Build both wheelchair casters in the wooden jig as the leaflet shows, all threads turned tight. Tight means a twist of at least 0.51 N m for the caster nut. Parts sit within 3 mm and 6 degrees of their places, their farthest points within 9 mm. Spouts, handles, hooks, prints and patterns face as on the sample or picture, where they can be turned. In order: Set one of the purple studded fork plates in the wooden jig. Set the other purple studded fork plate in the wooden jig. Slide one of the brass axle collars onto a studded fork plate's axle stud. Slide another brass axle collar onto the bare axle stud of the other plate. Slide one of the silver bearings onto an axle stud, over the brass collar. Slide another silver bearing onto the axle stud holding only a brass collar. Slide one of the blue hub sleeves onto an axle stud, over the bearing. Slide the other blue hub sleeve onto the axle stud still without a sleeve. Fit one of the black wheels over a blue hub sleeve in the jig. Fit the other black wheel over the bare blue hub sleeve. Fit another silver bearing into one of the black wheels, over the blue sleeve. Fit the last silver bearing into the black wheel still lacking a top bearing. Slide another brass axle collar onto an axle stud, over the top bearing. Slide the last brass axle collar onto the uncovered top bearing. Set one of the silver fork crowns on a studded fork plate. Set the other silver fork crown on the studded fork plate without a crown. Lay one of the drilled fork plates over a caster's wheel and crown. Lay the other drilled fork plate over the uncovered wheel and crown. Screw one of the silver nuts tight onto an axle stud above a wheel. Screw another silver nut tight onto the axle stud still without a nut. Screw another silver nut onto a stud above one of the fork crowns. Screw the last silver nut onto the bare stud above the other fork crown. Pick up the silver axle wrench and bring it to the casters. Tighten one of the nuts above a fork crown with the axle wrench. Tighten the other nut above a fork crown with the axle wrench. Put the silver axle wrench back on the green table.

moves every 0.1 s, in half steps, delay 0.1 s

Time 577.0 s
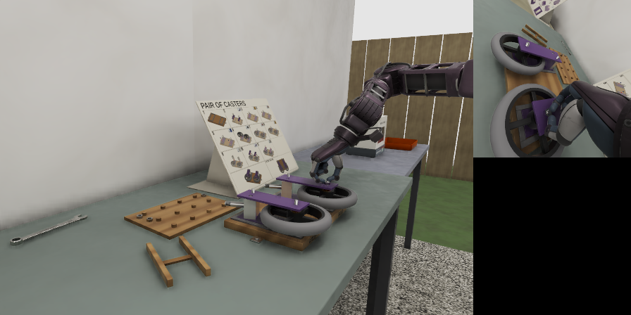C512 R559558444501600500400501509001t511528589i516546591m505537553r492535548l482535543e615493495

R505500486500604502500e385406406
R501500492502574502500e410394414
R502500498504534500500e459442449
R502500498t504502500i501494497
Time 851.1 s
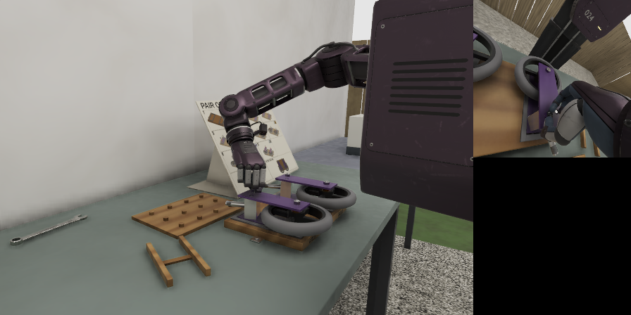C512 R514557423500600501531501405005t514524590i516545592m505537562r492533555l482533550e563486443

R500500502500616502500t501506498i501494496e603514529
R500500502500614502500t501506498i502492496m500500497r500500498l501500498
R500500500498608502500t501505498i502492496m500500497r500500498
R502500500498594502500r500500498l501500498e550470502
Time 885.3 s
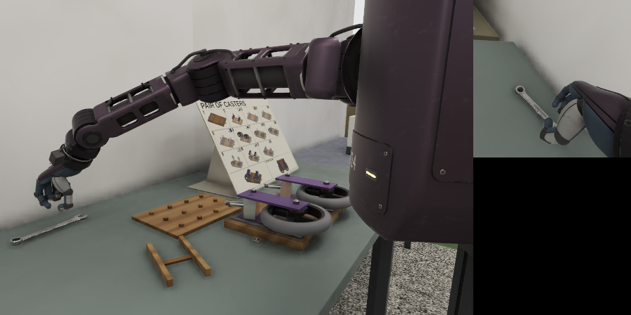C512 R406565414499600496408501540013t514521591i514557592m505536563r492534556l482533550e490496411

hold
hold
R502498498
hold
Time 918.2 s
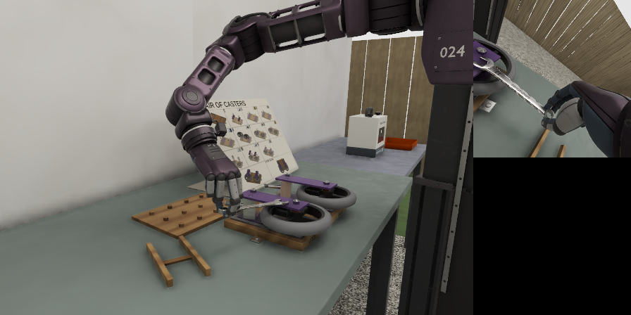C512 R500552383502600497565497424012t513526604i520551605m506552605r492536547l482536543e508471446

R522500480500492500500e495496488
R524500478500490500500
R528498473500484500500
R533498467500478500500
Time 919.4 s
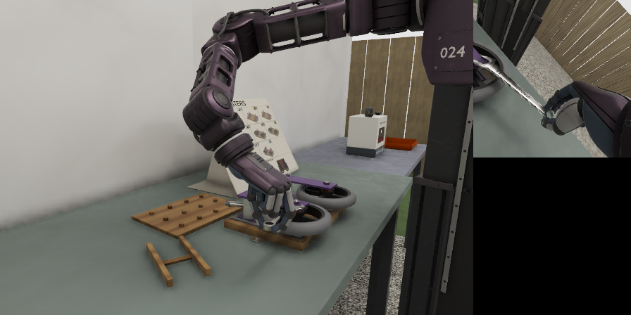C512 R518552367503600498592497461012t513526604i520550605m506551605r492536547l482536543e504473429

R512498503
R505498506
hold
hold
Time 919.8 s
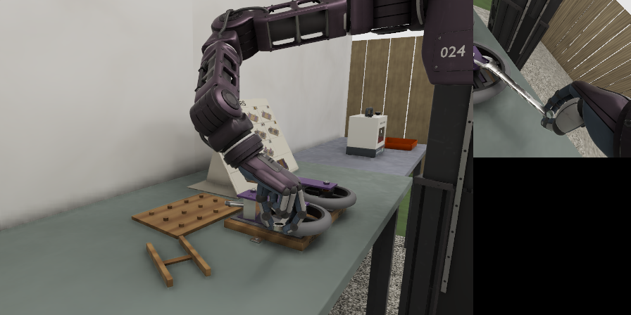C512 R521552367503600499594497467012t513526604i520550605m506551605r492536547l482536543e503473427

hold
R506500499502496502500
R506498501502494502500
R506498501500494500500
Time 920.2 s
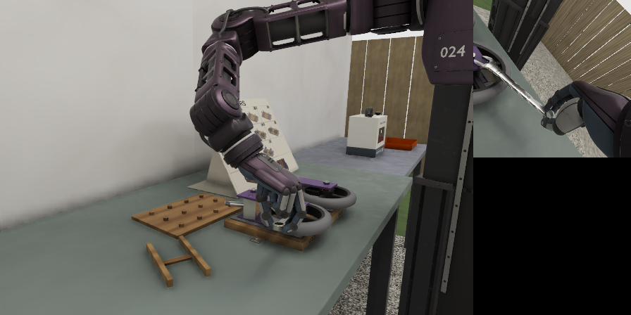C512 R521552368503600499595497468012t513526604i520550605m506551605r492536547l482536543e503473427

R506498503500496500500
R507500505
R505500506
R503500508
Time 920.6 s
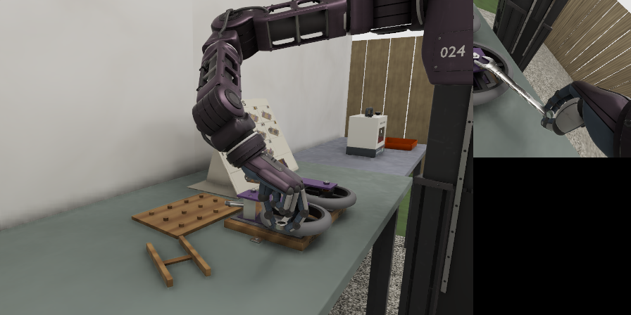C512 R522552369503600499596497471012t513526604i520550605m506551605r492536547l482536543e503473427

R503498508
R503498506
R503498506
hold
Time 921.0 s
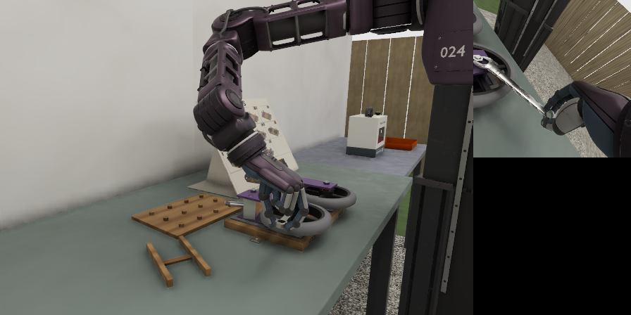C512 R522552370503600499596497471012t513526604i520550605m506551605r492536547l482536543e504473428

hold
hold
hold
hold
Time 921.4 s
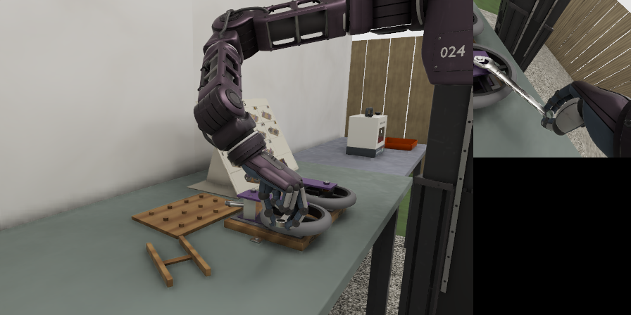C512 R522552370503600499596497471012t513526604i520550605m506551605r492536547l482536543e504473429

R502500502
R502500504
R502500504
R500498504
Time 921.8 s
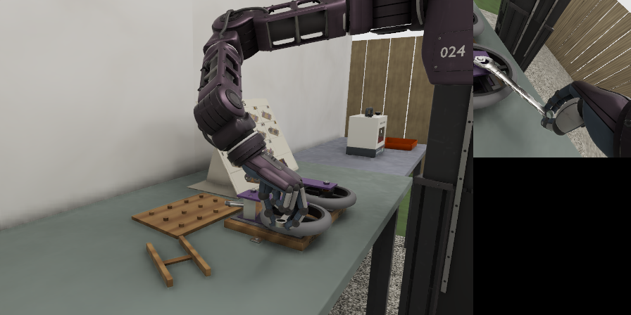C512 R522552371503600499596497471012t513526604i520550605m506551605r492536547l482536543e504473429

R495498507500506500500
R485498509500514500500
R477500512500522500500
R473500512500526500500
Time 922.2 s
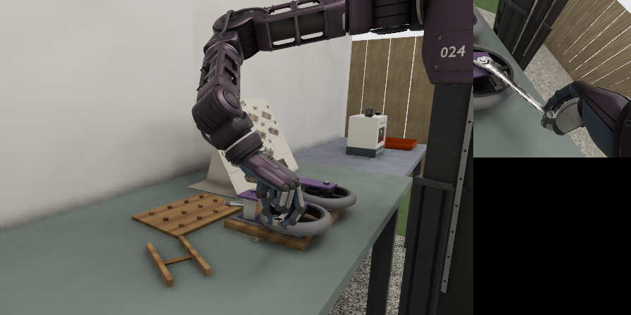C512 R520552373503600499594497465012t513526604i520550605m506551605r492536547l482536543e504472433

R471498515500526502500
R473498516500526502500
R475500516500524500500
R479500516500522500500
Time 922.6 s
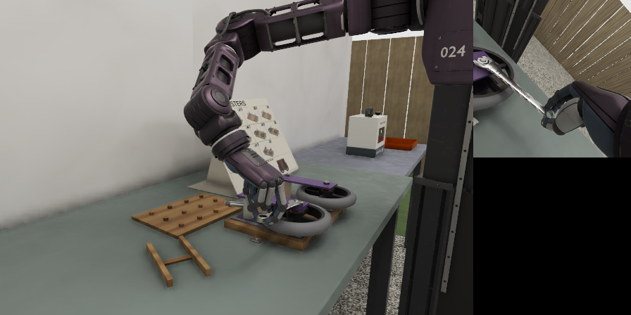C512 R515552375502600498587498450012t513526604i520551605m506552605r492536547l482536543e506472438

R487500511500514500500
hold
hold
hold
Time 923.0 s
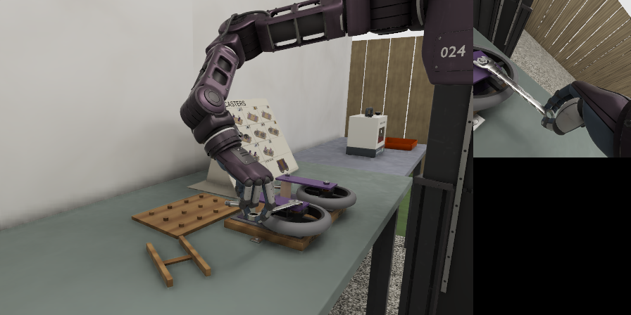C512 R512552377502600498581497441012t513526604i520551605m506552605r492536547l482536543e507472441

R506498497500496500500
R510498495500492500500
R512498495502490500500
R510500495502492500500
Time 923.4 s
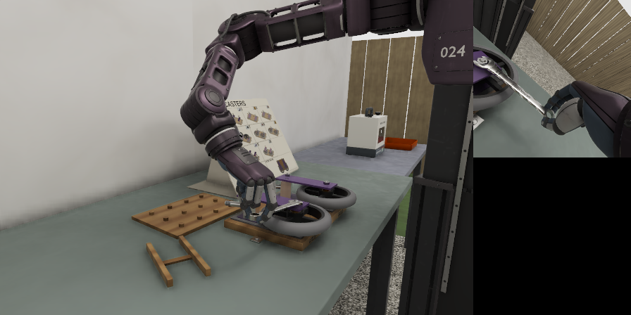C512 R512552377502600498583497444012t513526604i520551605m506552605r492536547l482536543e506472441

R510500495500494502500
R510498495500494502500e497496494
R508498495500494500500e495492488
R508498495e497498492
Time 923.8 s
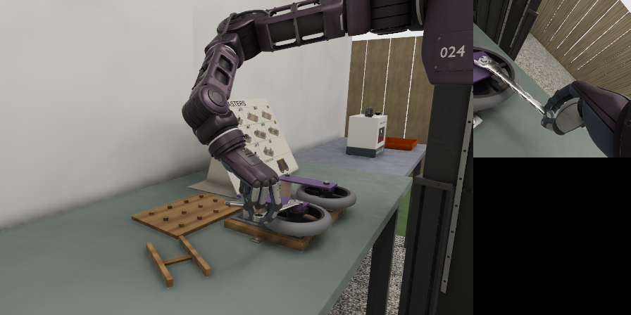C512 R514552376502600499585498448012t513526604i520551605m506552605r492536547l482536543e506472439

R504500498
R500500502500502500500
R496498504500504500500
R496498504500506500500
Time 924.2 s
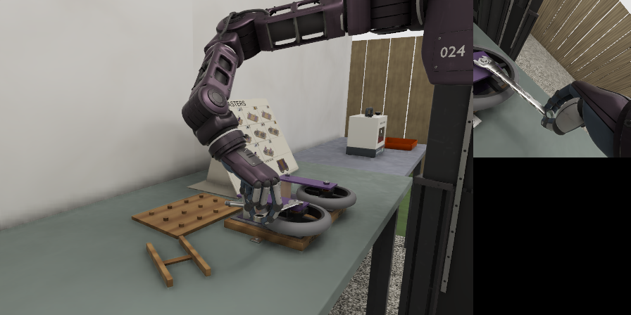C512 R514552376502600499585497448012t513526604i520551605m506552605r492536547l482536543e506472439

R494498505500510500500
R491500509500512500500
R485500513500516500500
R482498518500520500500t503518494i498491497m499491496
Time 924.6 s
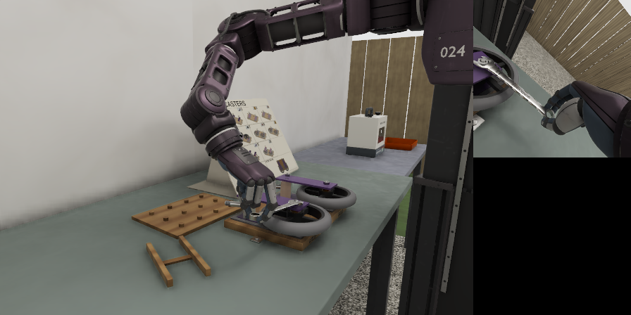C512 R511552378502600498580497441012t513526604i520551605m506552605r492536547l482536543e507471441

R482498518500520502500
R484500518500518502500
R489500511500512500500
hold
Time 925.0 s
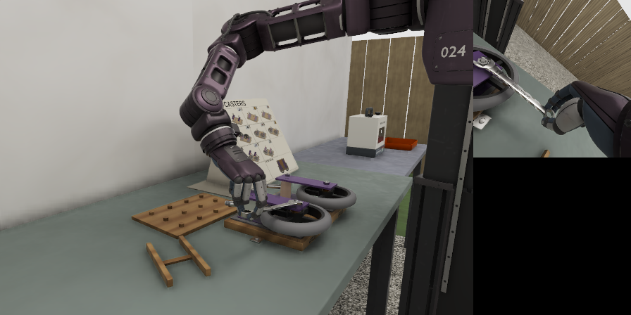C512 R508552381502600498573497432012t513527604i520551606m506553605r492536547l482536543e508471445

hold
hold
R495498509500506502500
R489498513500512502500
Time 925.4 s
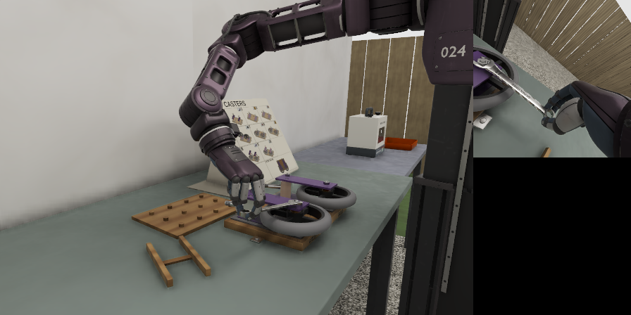C512 R508552381502600498572497431012t513527604i520552606m506553605r492536547l482536543e508471446

R491500511500510500500
hold
R500500502502502500500
hold
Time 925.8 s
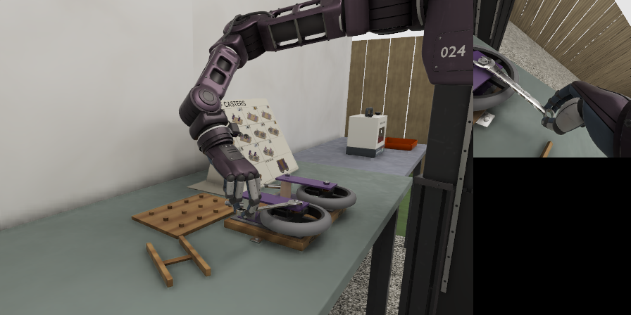C512 R507552383502600498568497427012t513527604i520552606m506553605r492536547l482536543e509471448

hold
hold
R495498509500506502500
R489498513500512502500
R491500513500510500500
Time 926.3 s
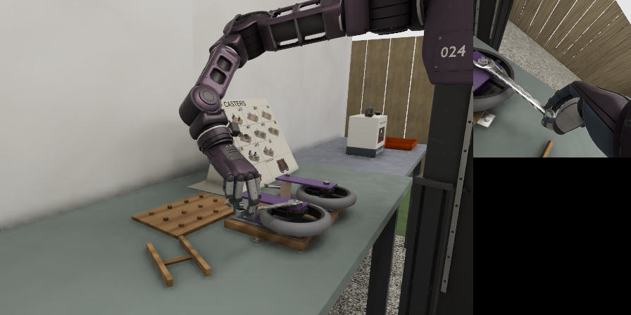C512 R506552383502600498567497426012t513527604i520552606m506553605r492536547l482536543e509471448

R497500508500506500500t503515495i498488496m499488495
hold
hold
R504500498502494500500
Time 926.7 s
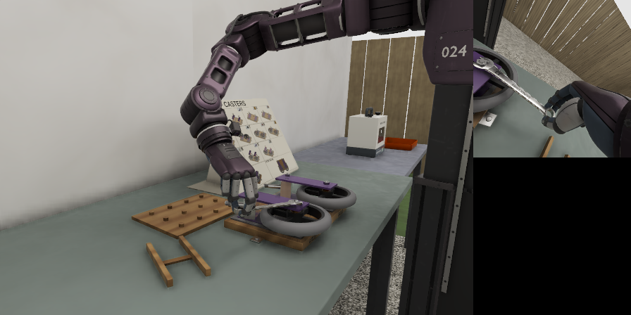C512 R505552384502600497563497422012t513528604i520553606m505554606r492536547l482536543e510470450

R509500491502486500500
R511500487500484502500
R511500489500488502500
R509500489502492502500
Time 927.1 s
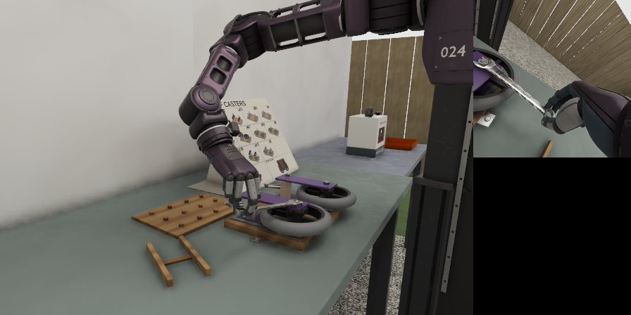C512 R507552383502600498568497427012t514527604i520551606m505552605r492536547l482536543e509471448

R505500491504494504500e493494485
R501498492500496500500t502518493i498490496m500491496
R499498492495498494500
R499500492
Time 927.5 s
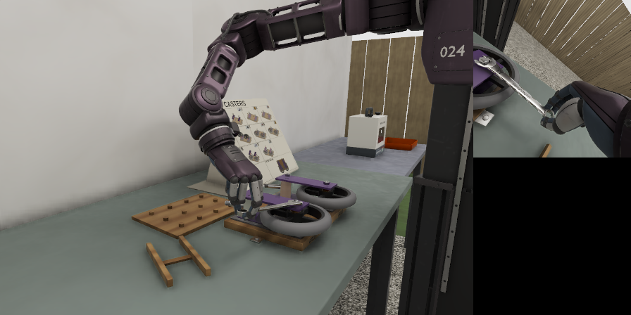C512 R507552381501600499572499430012t514526605i520550605m505551605r492536547l482536543e508470445

R497498492500500502500
R499498494
R502498496
hold
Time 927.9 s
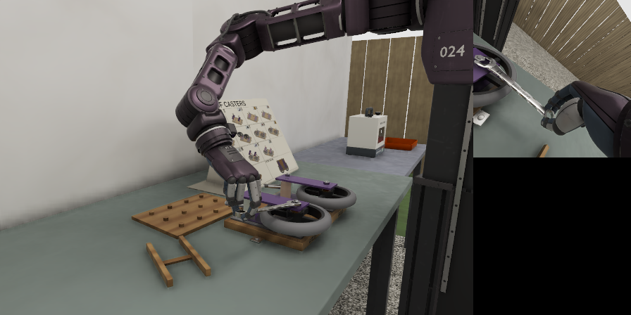C512 R507552380502600498572497431012t513526604i520550605m506551605r492536547l482536543e508471444

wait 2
R500500498
R499500494
R499498492
R499498490
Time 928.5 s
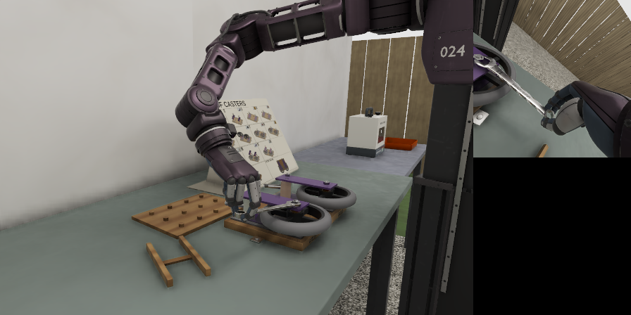C512 R506552379502600498572497431012t513526604i520550605m506551605r492536547l482536543e507471444

R499498490
R497500490
R497500492
hold
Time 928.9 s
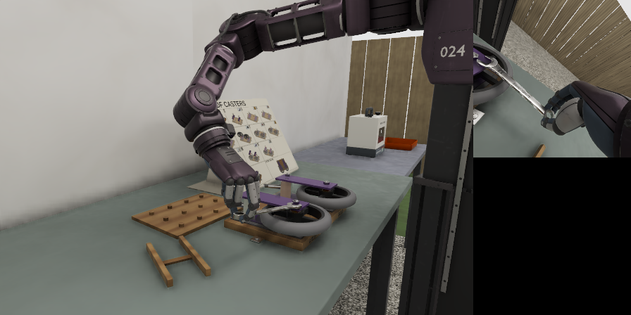C512 R506552377502600498572497431012t514526604i520550605m506551605r492536547l482536543e507471442

R500498498
hold
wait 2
R500498500t501518494i499491497
R496498504500500498500
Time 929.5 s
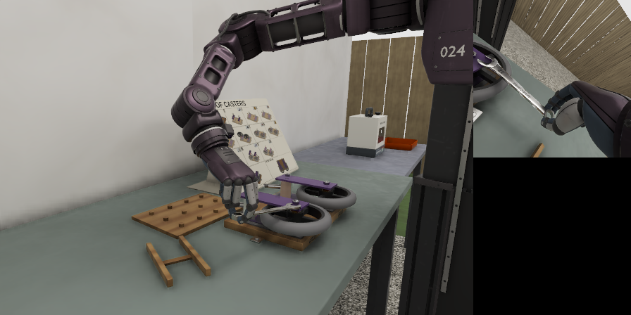C512 R505552377502600498572497431012t514526604i520551605m506551605r492536547l482536543e507472442

R487500509500502498500
R481500514
R477500516500504500500
R478500518
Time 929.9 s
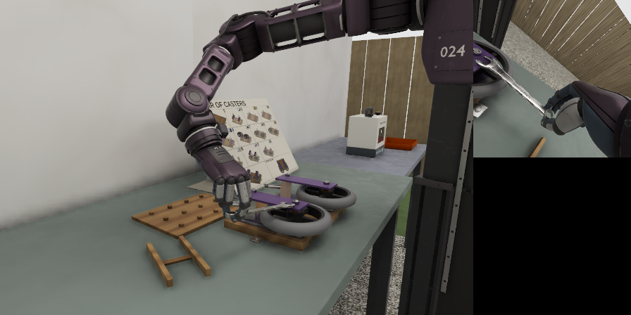C512 R502552379503600498571496430012t514526604i520551605m506551605r492536547l482536543e507472442

R487500513502494500500
R499498506500482500500
R508498499500472502500e492496481
R516498497500466502500
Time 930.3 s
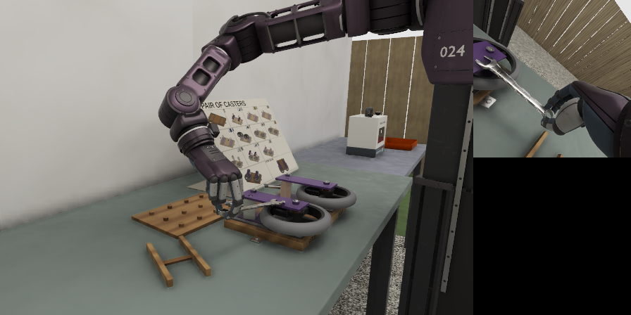C512 R499552382503600498576496435012t514526604i520551605m506551605r492536547l482536543e507472442

R520498496500464500500
R524500500502464500500
R526500502502464500500
R527498506500464500500
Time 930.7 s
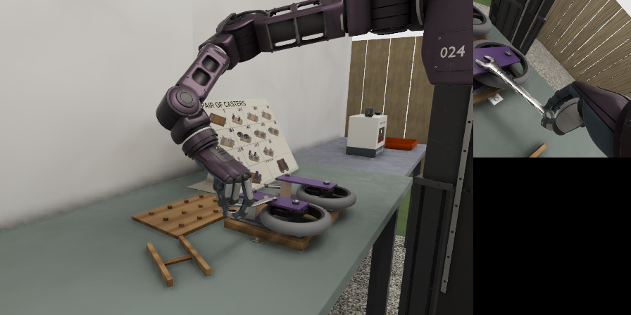C512 R504552381503600499591497459012t514526604i520550605m506551605r492536547l482536543e505472437

R525498506500466500500
R523498506500472500500
R514498503500484500500
hold
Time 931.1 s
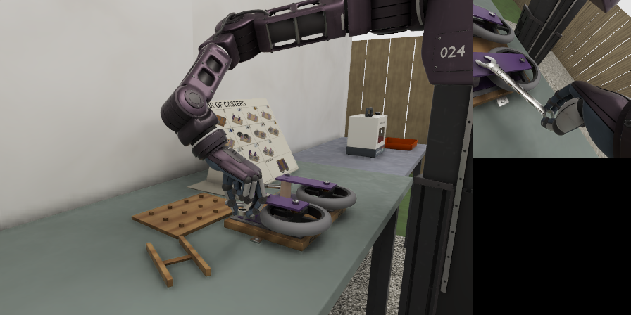C512 R508552383503600499597497478012t514526604i520551605m506551605r492536547l482536543e505473435

R502500500
hold
hold
R500498500500496500500
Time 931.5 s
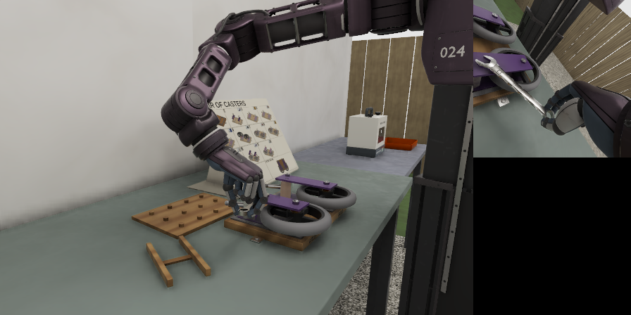C512 R508552383503600499597497478012t513526604i520550605m506551605r492536547l482536543e505473435

R500498502500490500500
R510498499500480500500
R520500494500474500500e494496478
R534500493500470500500
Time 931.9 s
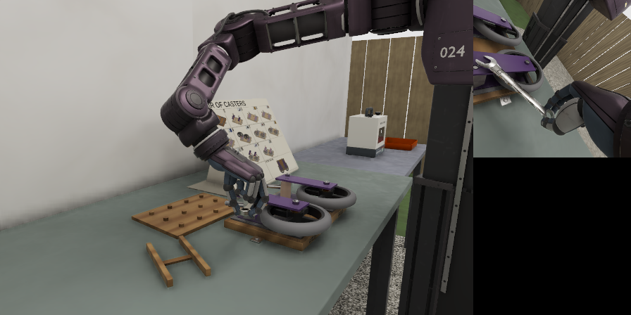C512 R509552383503600499599497488012t514526604i520551605m506551605r492536547l482536543e505473434

R544498494502470500500
R544498496502472500500
R536498499500476500500
R520498504500486500500
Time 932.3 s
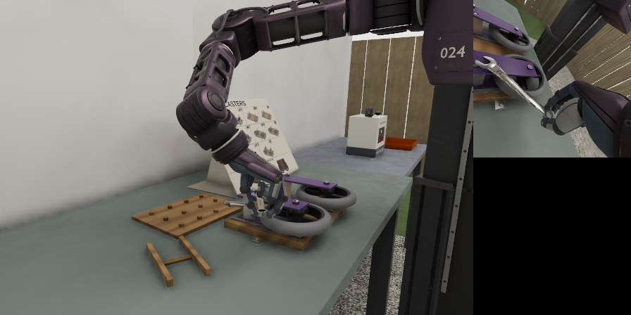C512 R516552382503600501600497508012t513526604i520550605m506551605r492536547l482536543e504472430

R509498507500494500500
R501500510
R501500508
hold
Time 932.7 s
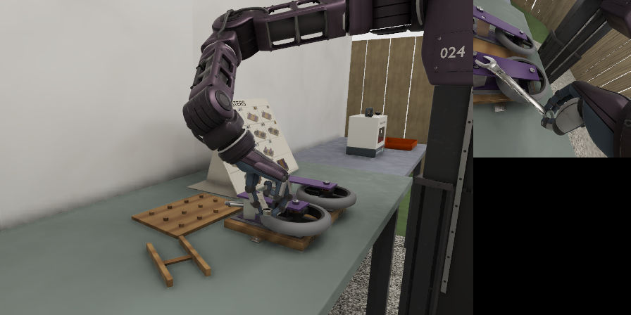C512 R518552383503600501599497513012t513526604i520550605m506551605r492536547l482536543e504472430

R502498502
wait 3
R500500500t500518494m499492497
R498500500
R498500500500502500500
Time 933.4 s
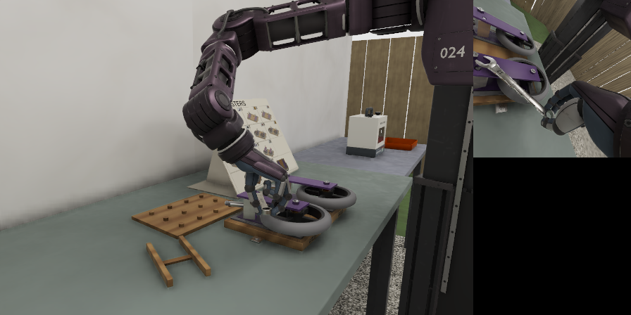C512 R518552384503600501599497513012t513526604i520550605m506551605r492536547l482536543e504472431

R496498500
R496498502
R498498504
R501500506
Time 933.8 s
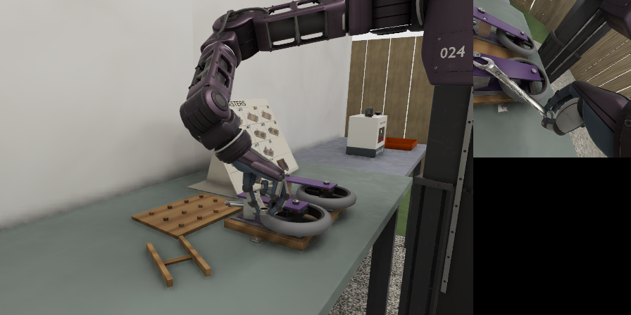C512 R516552384504600501599496512012t512526604i520550605m505551605r492536547l482536543e504472431

R501500506
R501500506
R501498506
R501498506
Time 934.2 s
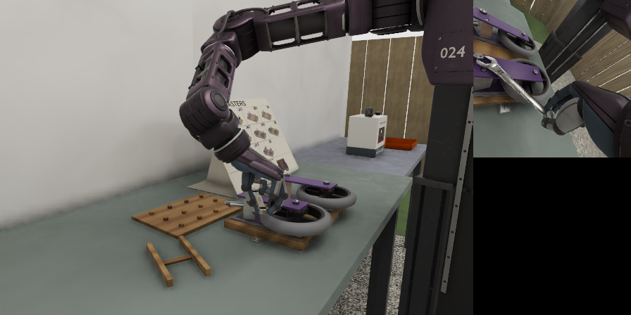C512 R516552386504600501599496512012t513526604i520551605m505551605r492536547l482536543e504472432

R500498504
R500500502
Rt502518494
hold
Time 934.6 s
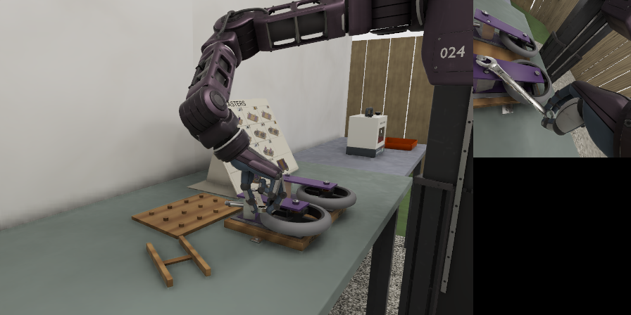C512 R516552387504600501599496512012t513526604i520551605m505551605r492536547l482536543e504472433

hold
R502498502
R500498504
R501498506
R499498506500502502500
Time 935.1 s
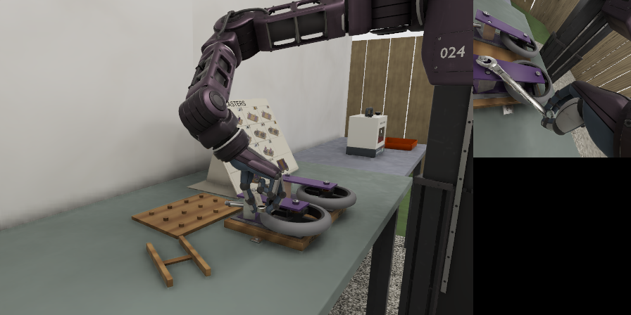C512 R515552387503600501599496512012t513526604i520551605m505551605r492536547l482536543e504472433

R488498505500510502500
R478500502500518500500
R468500501500526500500
R464500503500530500500e503496512
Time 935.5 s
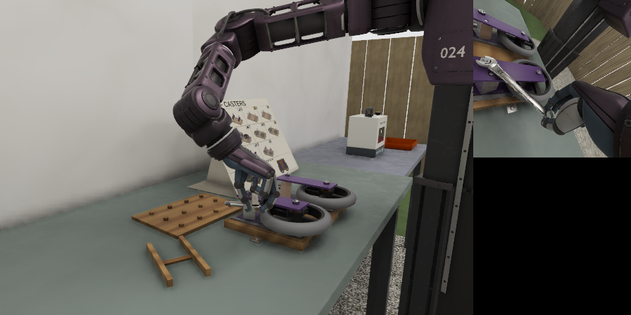C512 R511552388503600500600497500012t513526604i520551605m505551605r492536547l482536543e505472436

R462498505500532500500e503494514
R463498507500532500500
R463500509500530502500
R465500511500530502500
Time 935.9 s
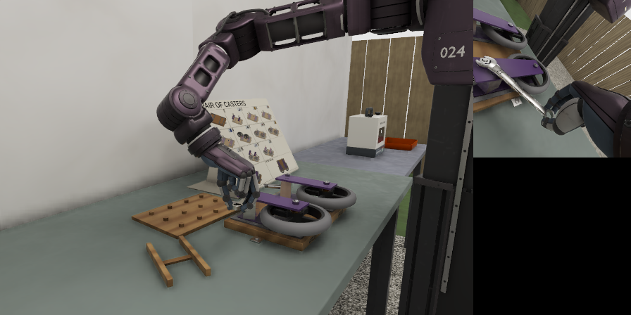C512 R503552390503600500597497477012t513526604i520551605m505551605r492536547l482536543e506472438

R467498511500530500500
R471498513500526500500
R483498508500516502500
hold
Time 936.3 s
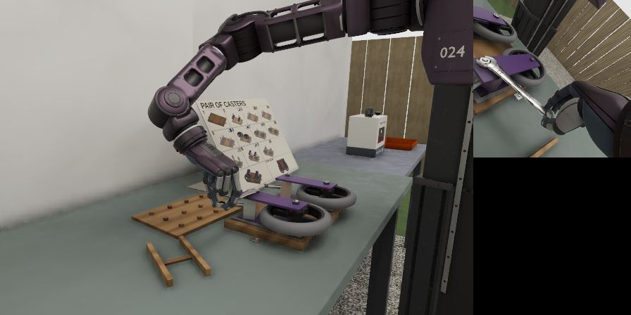C512 R497552392503600499592497461012t513526604i520551605m505551605r492536547l482536543e507472441

hold
R502500498500500500500
hold
hold
R492498505500508500500
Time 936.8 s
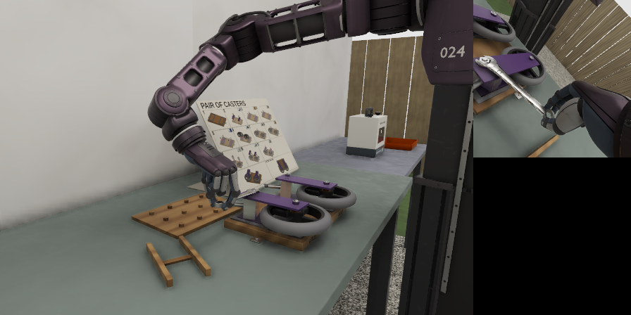C512 R497552392503600499592497460012t513526604i520551605m505551605r492536547l482536543e507472441

R483498510500516500500
R477498514500522500500
R474498518500526500500
R474498520500528500500
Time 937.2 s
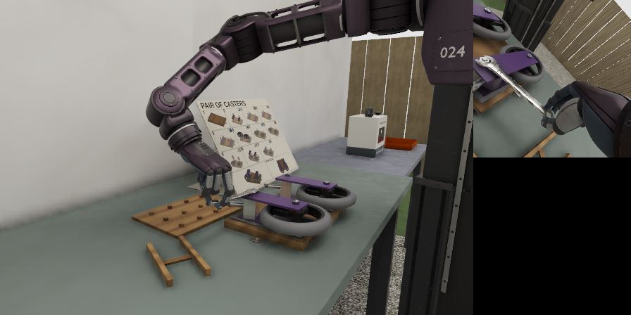C512 R494552394503600499587497452012t513526604i520551605m505551605r492536547l482536543e507472443

R476498520500528500500
R476500522500528502500
R476500524500526502500
R478498524500524500500e505492514
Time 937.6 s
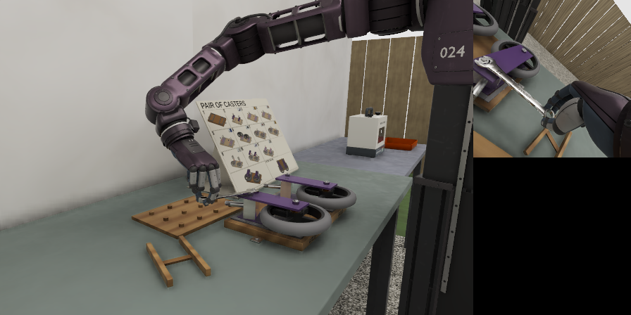C512 R488552399502600498576497435012t513526604i520551605m505551605r492536547l482536543e509472447

R482498522500522500500
R489498513500514500500
R498498504500506500500
hold
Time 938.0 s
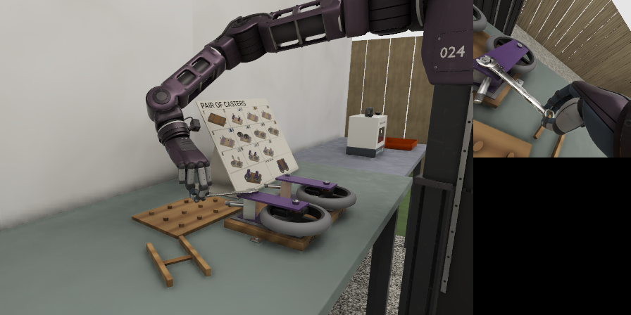C512 R484552403502600497565497424012t513526604i520551605m505551605r492536547l482536543e510471450

R502500498
hold
R498500502500504500500
R493498511500512500500
R488498519500520500500
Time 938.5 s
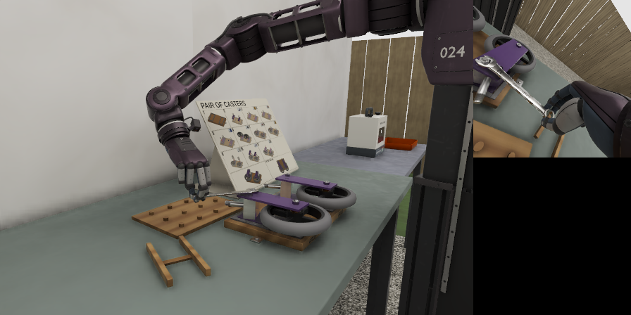C512 R484552403502600497564497423012t513526604i520551605m505551605r492536547l482536543e510471450

R484498526500524502500
R485498529500526502500
R487498531500528500500t500517494
R487498531500528500500
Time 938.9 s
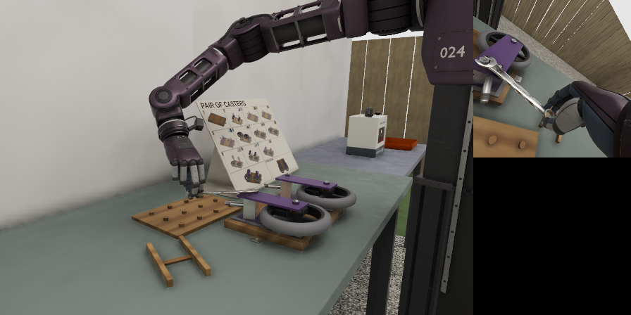C512 R480552409501600497549497413012t513526604i520551605m505551605r492536547l482536543e513471456

R489500533500528500500
R491498531500526500500
R493498531502524500500
R494498523500518500500
